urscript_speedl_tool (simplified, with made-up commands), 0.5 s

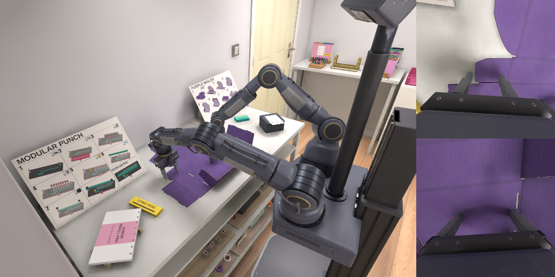R 17 759 1011, 0 100 0, 67 0 74, 110. L -226 748 882, 7 99 8, 67 -10 74, 60. Base. Camera 1594, -3 54 84, 100 6 0

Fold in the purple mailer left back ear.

right: speedl(in_tool([0.000, 0.000, 0.004, 0.00, 0.00, 0.00]), a=5)
right: rq_move(0)
left: speedl(in_tool([-0.004, 0.020, 0.012, 0.00, 0.00, -0.01]), a=5)
left: rq_move(116)
set_base([0.000, 0.000, 0.002])
